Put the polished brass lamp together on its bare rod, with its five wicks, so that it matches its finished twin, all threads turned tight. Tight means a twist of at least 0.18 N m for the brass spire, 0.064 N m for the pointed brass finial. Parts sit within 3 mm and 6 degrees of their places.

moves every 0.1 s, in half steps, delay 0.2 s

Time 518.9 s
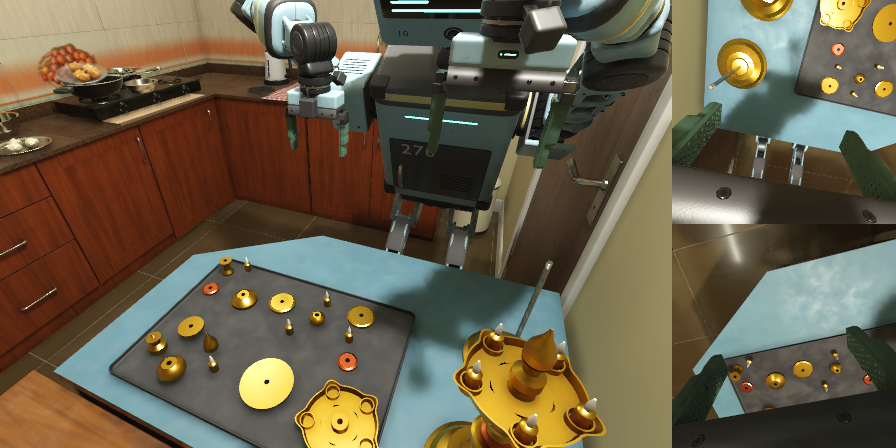C535 R490576432500600499592500461110e452508498 L547544347500600500408500539110e605520386

hold
B498498504
B492492515
B485484530
B478477543
B473471553
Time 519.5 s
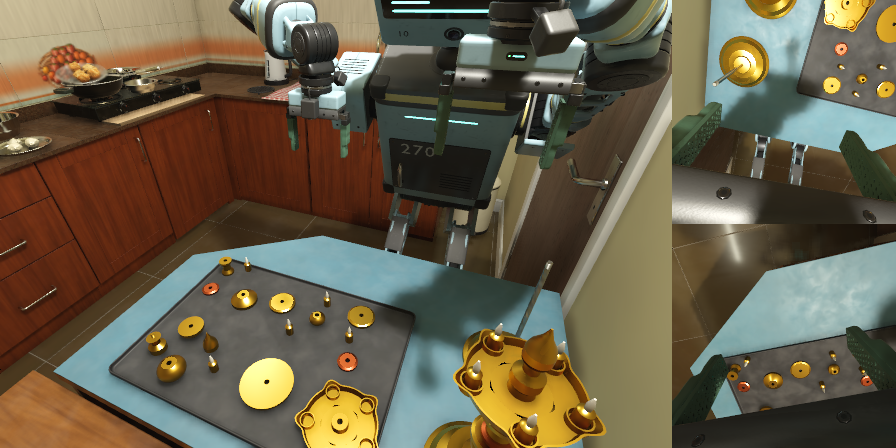C535 R491576431500600500593500464110e451508498 L550544348500600500407500536110e607520388

B470467560
B469465564
B470466563
B472469558
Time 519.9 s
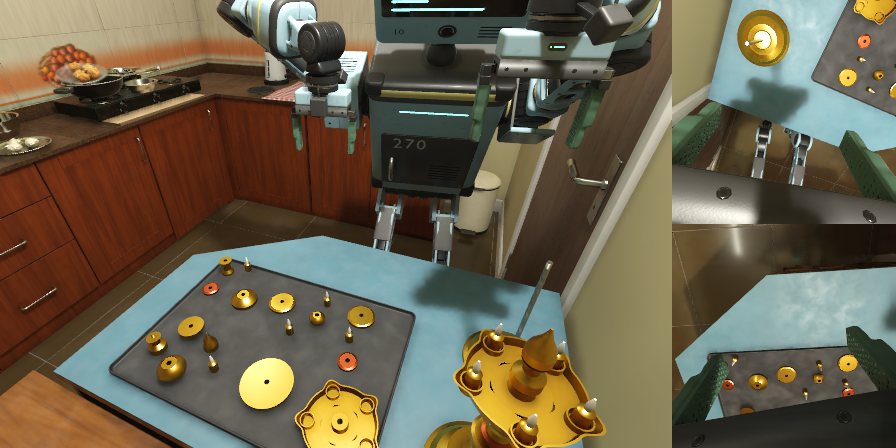C535 R494576434500600499598500482110e443508491 L568544364500600500402500518110e617520414

B476474549
B481480538
B488487525
hold
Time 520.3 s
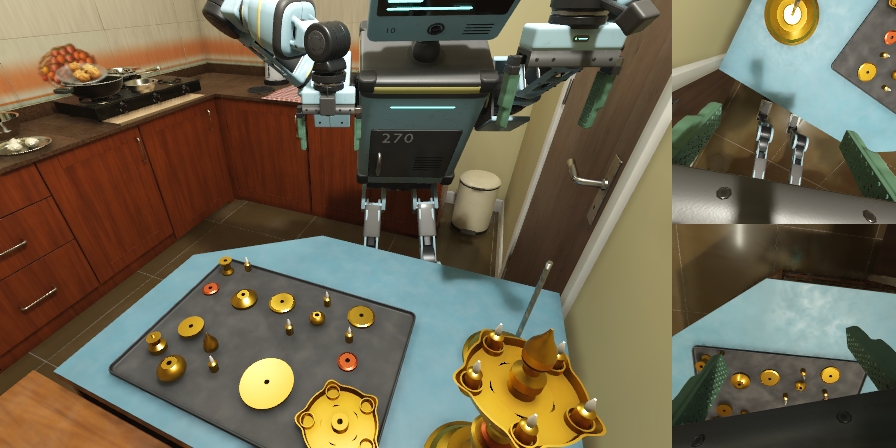C535 R497576436500600499600500496110e439508485 L580543377500600500400500504110e621520432

hold
hold
hold
hold
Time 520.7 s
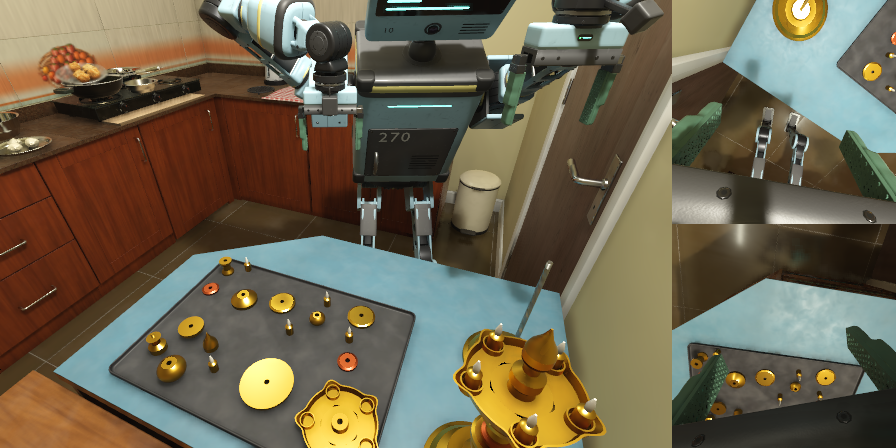C535 R498576436500600499600500499110e438508483 L583544379500600500400500501110e622520437

hold
hold
hold
hold
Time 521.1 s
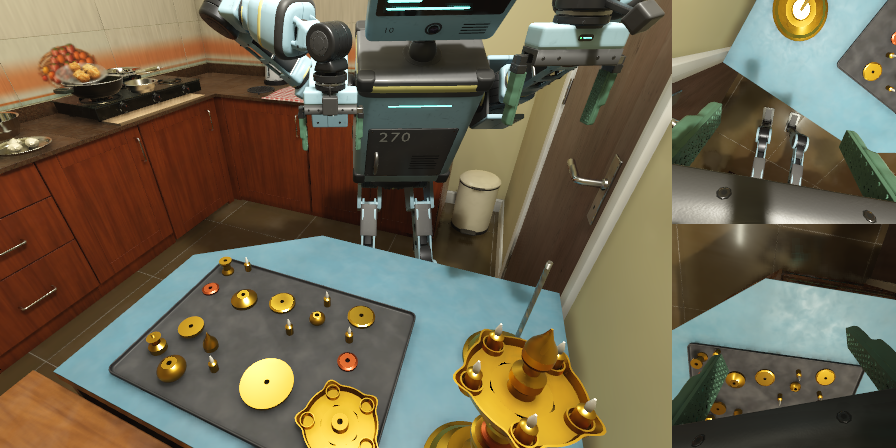C535 R498576436500600499600500499110e438508483 L582544379500600500400500501110e622520437

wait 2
R498500499500502500500
R495498497498506501500
R488496495496510499500
R481494492496516499500
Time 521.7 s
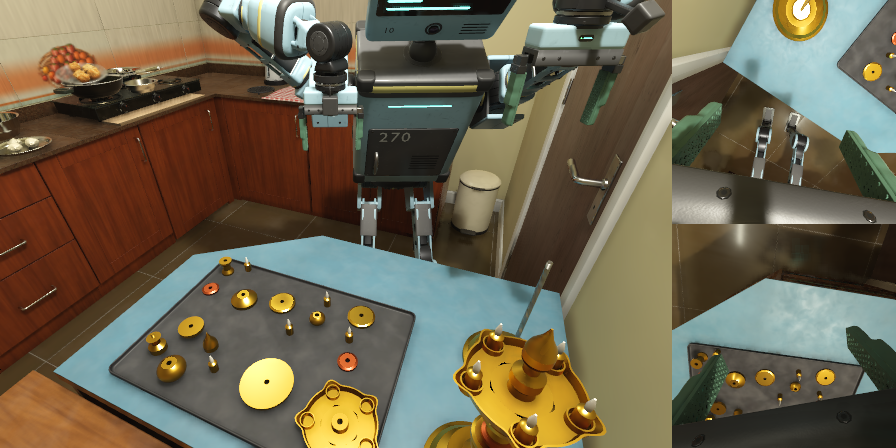C535 R497576436500600499600500497110e438508484 L582544379500600500400500501110e622520437

R475490490494522500500
R467488486492526500500
R461488485489532499500e483506531
R455486485489538497500e481506538
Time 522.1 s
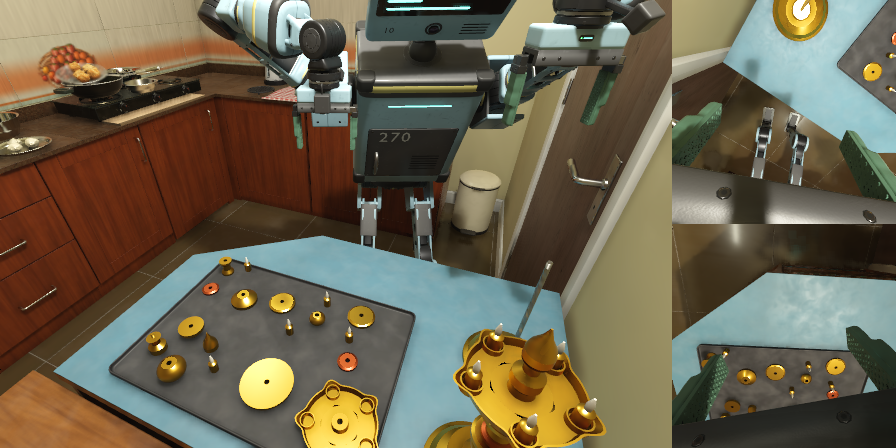C535 R493574434500600495599499484110e435510488 L582544379500600500400500501110e622520437

R451484486488542495500e480512540
R446486485488544495500e478516541
R440486485486548493500e474522542
R439486487485552491500e472526544
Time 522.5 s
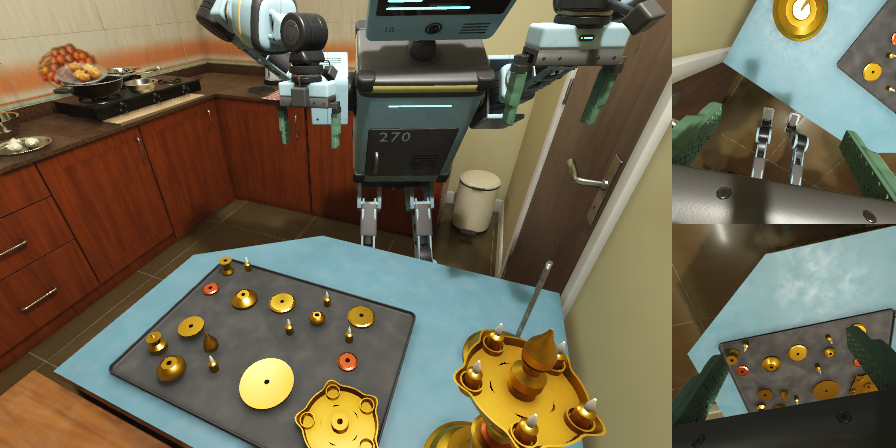C535 R483571431501599487590493457110e430512496 L582544379500600500400500501110e622520437

R435488488487556489500e472530544
R433490489486558487500e474536542
R433494491485560483500e472542543
R436500492487560481500
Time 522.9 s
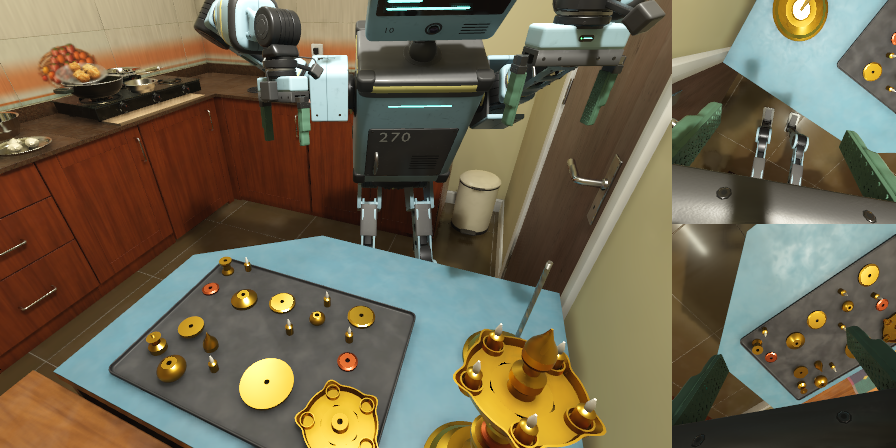C535 R471569428501597478569483430110e425517503 L582544379500600500400500501110e622520437

R440504491488560478500
R444508490488560478500
R447512489490560476500
R453518485491560473500e479560514
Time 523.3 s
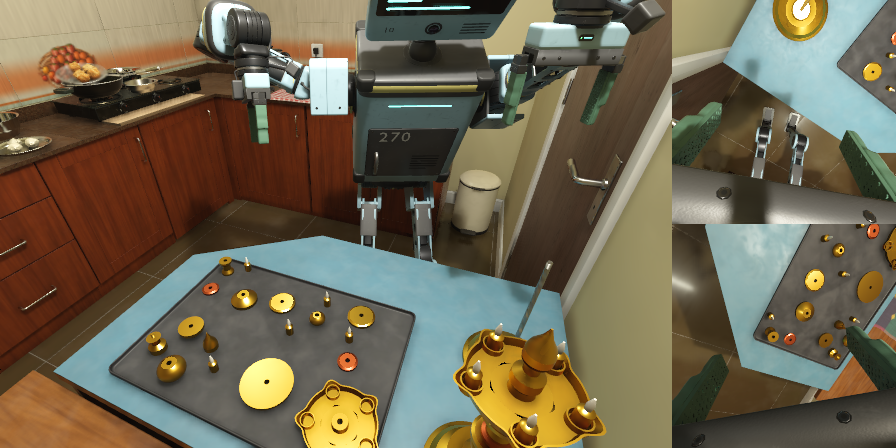C535 R457569426503594467529468410110e419528511 L582544379500600500400500501110e622519437

R460522482492558471500e481562505
R470524479492556471500e483564498
R479524475492552471500e485562491
R486524471495550472500e489556480
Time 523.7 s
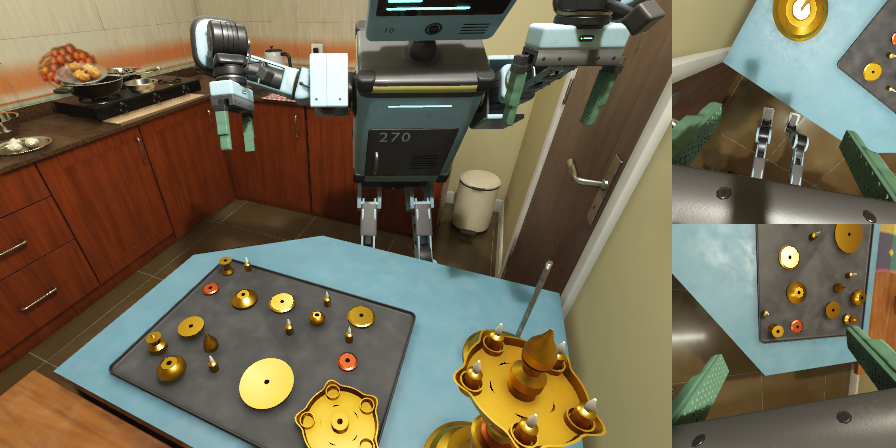C535 R447572423506591459480461410110e414541515 L582544379500600500400500501110e622520437

R493524467497548472500e490556471
R503524462497544472500e493554465
R512518458497542474500
R517516456498540476500
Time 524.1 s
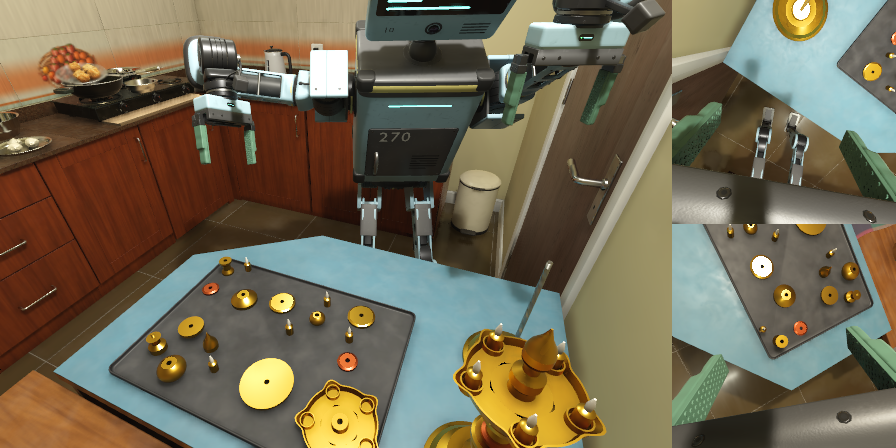C535 R444578417508588453441466427110e412554511 L582544379500600500400500501110e622519437

R523512455498538478500e502530454 Le499500498
R528508456497534480500e504520453
R533500452495534481500e507516449
R535500454497532482500e509512446
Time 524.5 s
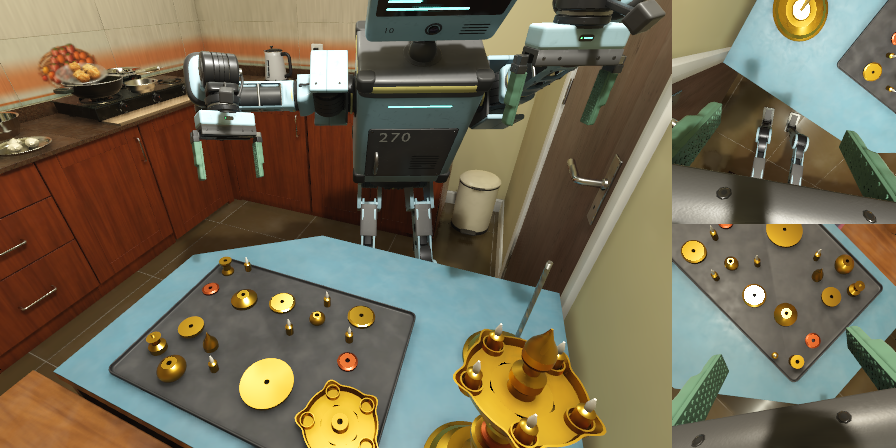C535 R448581407510585449416480450110e412563499 L582544379500600500400500501110e622520437

R533496458496528485500e512504449
R533492460495526487500e511498456
R532488463495524489500e512492458
R532486465496522491500e512492458
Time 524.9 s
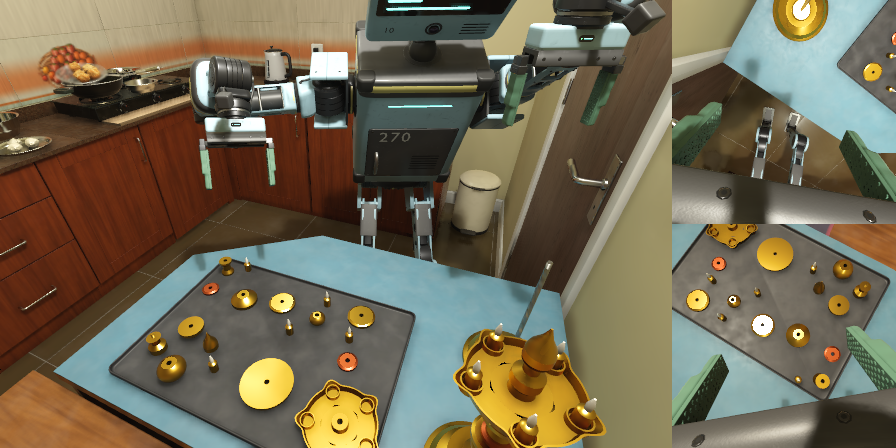C535 R455581397508583444405490472110e414565488 L582544379500600500400500501110e622520437

R531488469496520491500e513490462
R528484472494518493500e512490466
R523482477495516495500e511484472
R520486480495514495500e512486474
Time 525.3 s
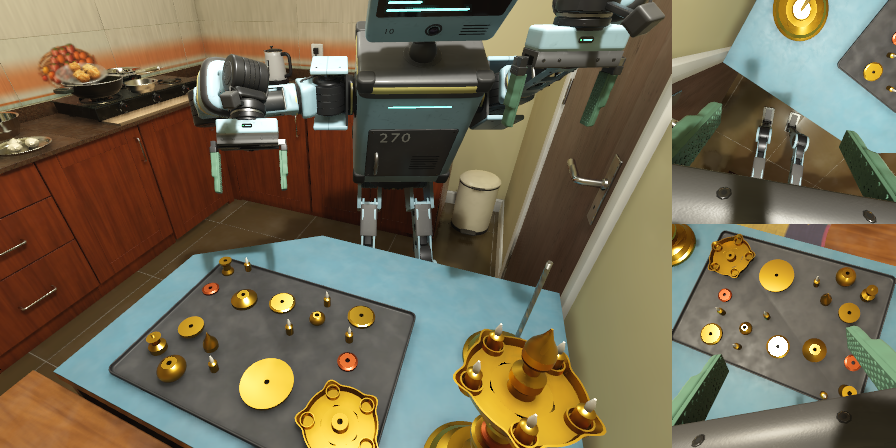C535 R462579390505581441401496486110e417563481 L582544379500600500400500501110e622520437

R518486481495512495500e511484479
R517492485497510497500e508492481
R512488489496508499500e507492486
R508492492498506499500e504494491
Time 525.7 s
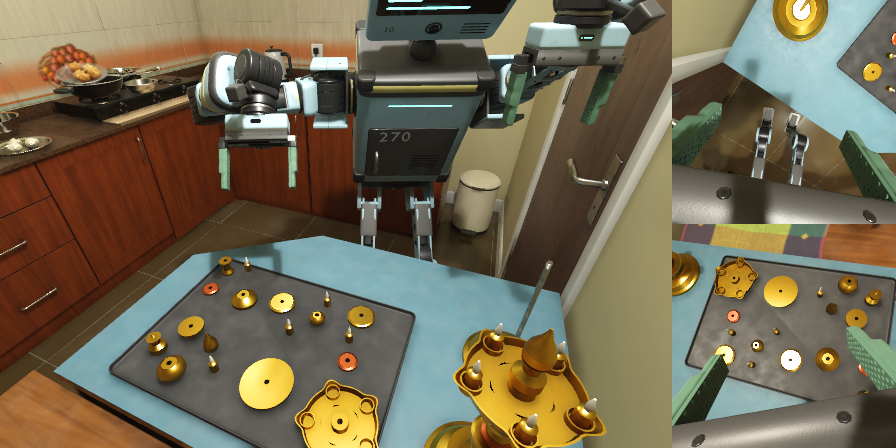C535 R466575386501578437400499497110e419560476 L582544379500600500400500501110e622520437

R505494495e503492495
R502500499
hold
R500500500
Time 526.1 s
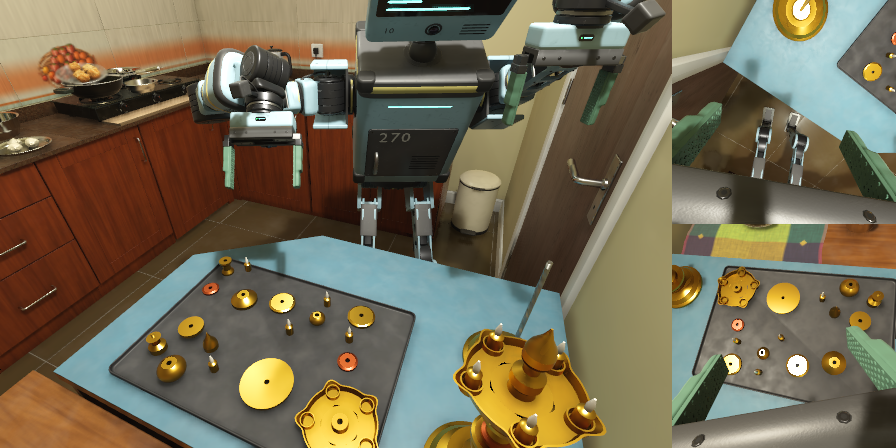C535 R468573384499577436400500502110e420559473 L582544379500600500400500501110e622520437

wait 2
L484512502500504500500
L466524503500508500500
L444540506500514500500
L430554510500520500500
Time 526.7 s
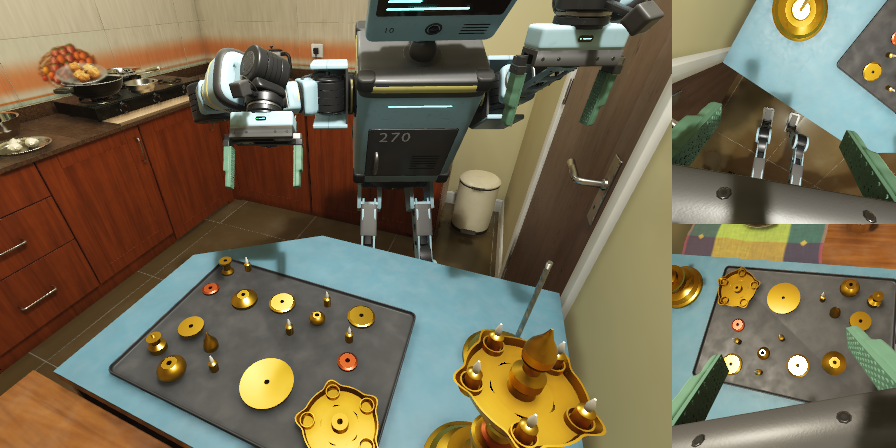C535 R468573384499577436400500502110e420559473 L581545379500600500400500502110e622520437

L419564515502522499500
L418566519502522501500
L418568526501522504500
L421570529502522506500e477522492
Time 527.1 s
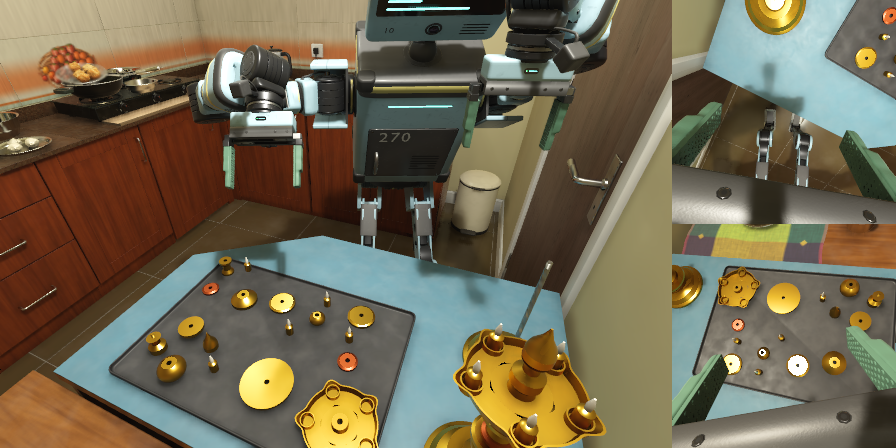C535 R468573384499577436400500502110e420559473 L567555381500600500401500515110e616525435

L424570534504522507500e475524490
L424568541506522507500
L427570544506522509500
L428568548505522511500
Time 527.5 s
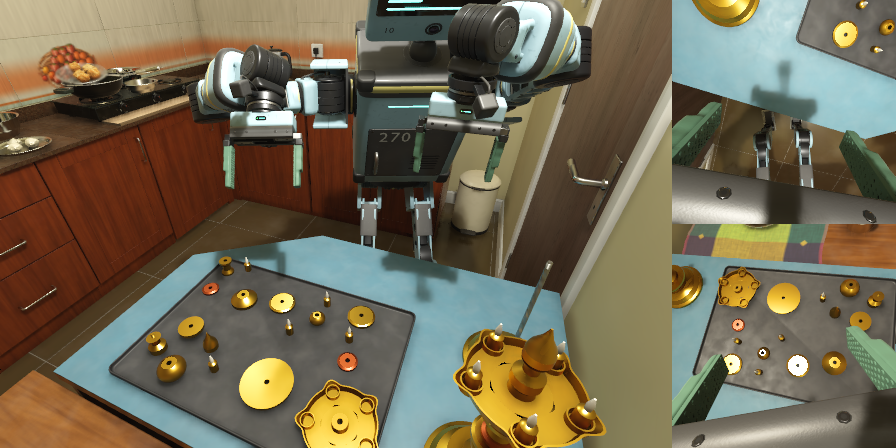C535 R468573384499577436400500502110e420558473 L550570387497600502405497531110e611530433

L431566553505520513500
L433564559508520514500
L434564565510520516500
L437562568510520516500
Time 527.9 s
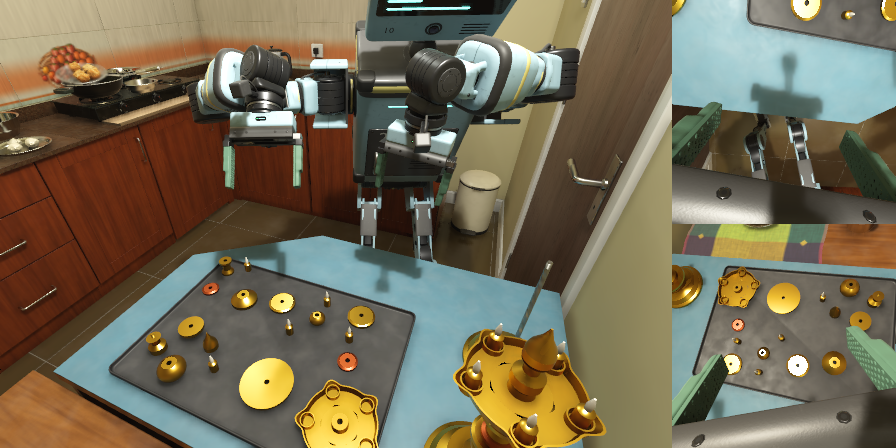C535 R468573384499577436400500502110e420559473 L534585397491599507412489546110e606539430

L439558574511518518500
L442554579514518521500
L445550583516516523500
L446546586517514525500e495548495
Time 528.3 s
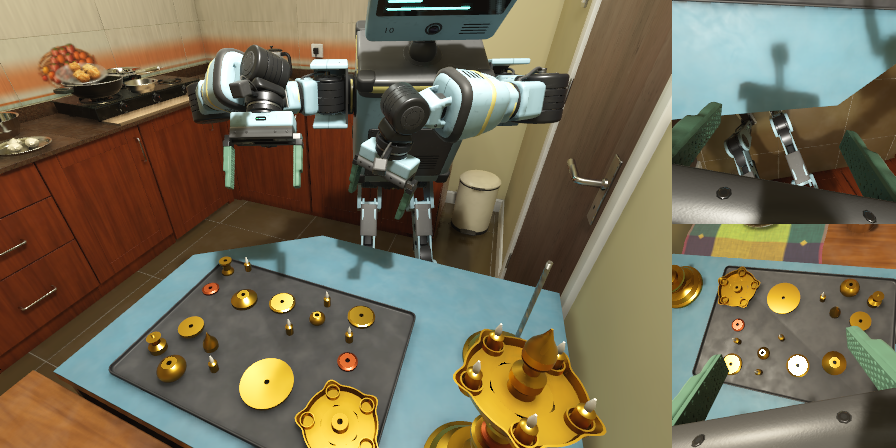C535 R468573384499577436400500502110e420558473 L520599412481597517422475557110e603548428

L449538590517514526500
L454532593518512528500
L459524589520508530500
L465516586523506531500
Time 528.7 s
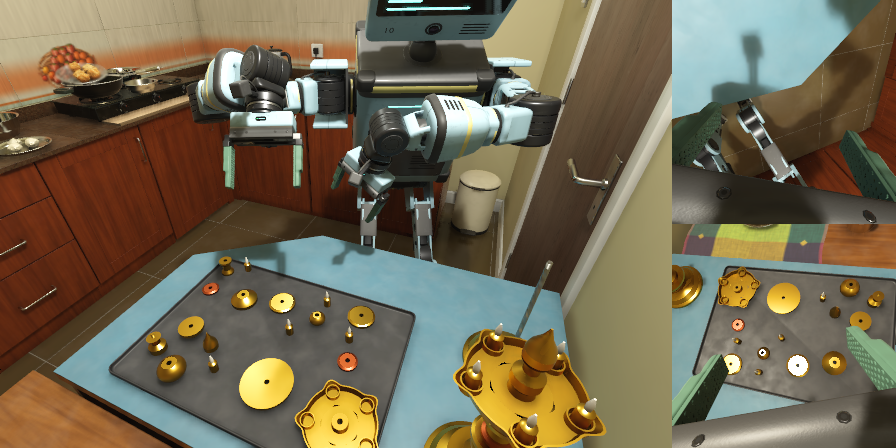C535 R468573384499577436400500502110e420559473 L508609431467589531435455561110e602559427

L471508578523504531500
L476502573522500529500
L480496567522498529500e520556505
L485492560522496529500
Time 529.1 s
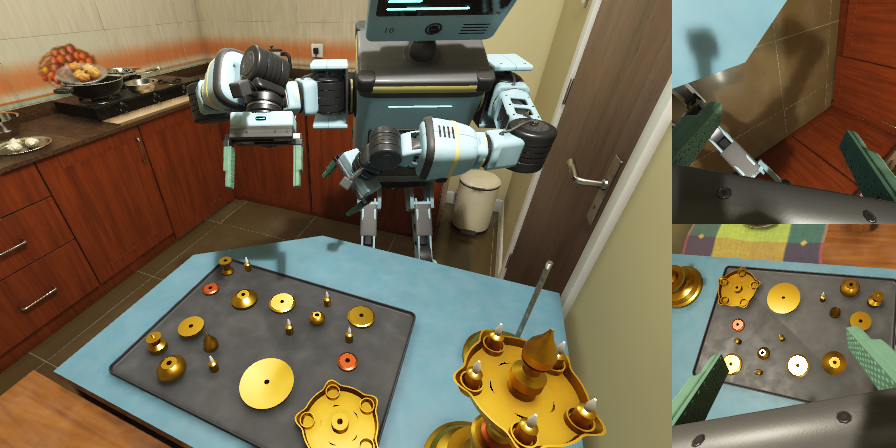C535 R468573384499577436400500502110e420559473 L500612451448572547453430554110e605576428

L488488551522494529500
L493486543522492529500
L497484536522488527500
L499480529524486527500
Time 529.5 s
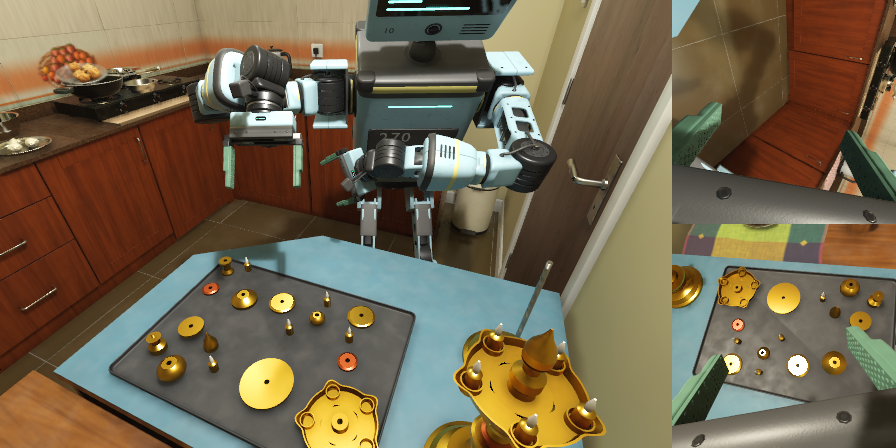C535 R468573384499577436400500502110e420559473 L496610463433550555468414540110e611589430

L503480520523486525500
L507482513521484525500
L512482507521480524500
L515484500522478521500
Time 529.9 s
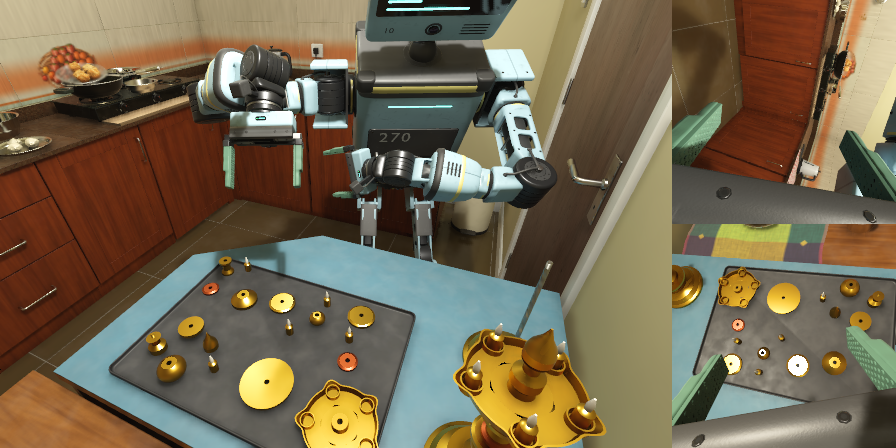C535 R468573384499577436400500502110e420559473 L496607469421530554481405524110e616599433

L517488494520478522500
R502500499 L520490489520476522500
R511500495 L525494483519474518500
R522500490500502500500 L529496478519474516500
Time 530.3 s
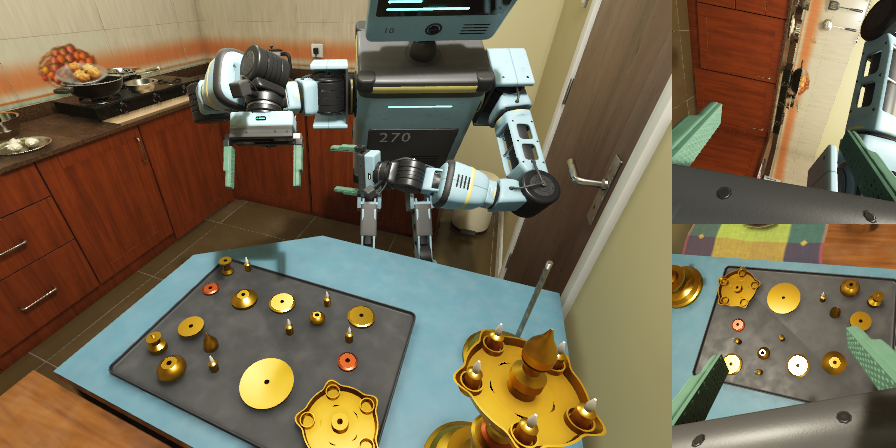C535 R468573384499577436400500502110e420559473 L499604469410508544495400508110e625610439

R535502485 L532500473517472516500
R546502480 L536504470516470514500
R556502475499502498500 L539508469514468513500e550494510
R559502472 L544510464513468511500e550490508
